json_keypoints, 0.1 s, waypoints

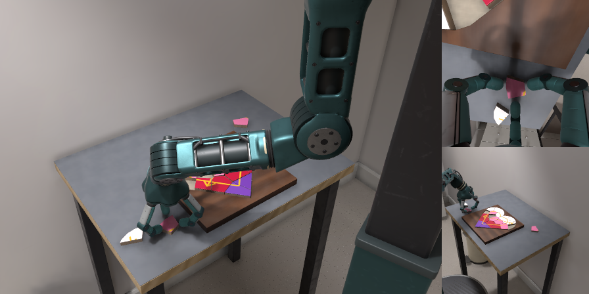R 325 74 11, 0 0 -100, -79 61 0, 45, tips 0 -31 137, 26 15 136, -27 16 136. Base. Camera -137 568 731, 44 -66 -61, -83 -55 0
{"arm": {"points": [325.3, 75.0, 131.5, 350.9, 54.7, 11.5, 299.2, 94.3, 11.4], "thumb": [0.0, -30.9, 136.5], "index": [26.5, 15.3, 136.2], "middle": [-26.9, 15.5, 136.4]}, "base": [0.0, 0.0, 0.000]}

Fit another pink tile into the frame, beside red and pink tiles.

{"arm": {"points": [325.2, 74.9, 125.5, 349.9, 55.1, 5.5, 300.3, 93.9, 5.4], "thumb": [0.0, -30.6, 136.7], "index": [24.5, 14.3, 136.2], "middle": [-24.9, 14.5, 136.4]}, "base": [0.4, 0.0, 0.001]}
